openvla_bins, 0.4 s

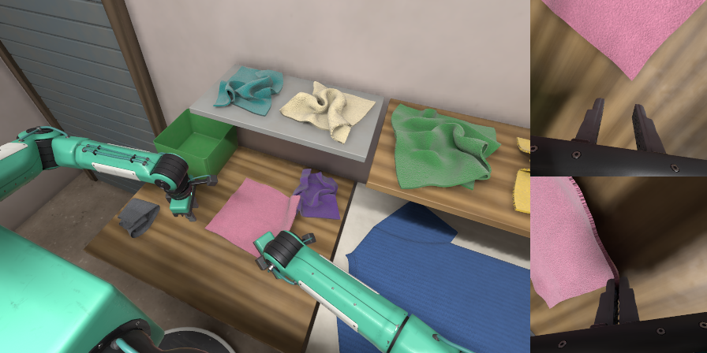R 3 230 809, -19 32 93, 56 81 -16, 3. L -220 108 869, 7 58 81, -1 82 -58, 36. Base. Camera 808, -1 -66 -75

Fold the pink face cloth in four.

128 128 128 128 128 128 5 142 141 135 131 155 170 89 128 128 128
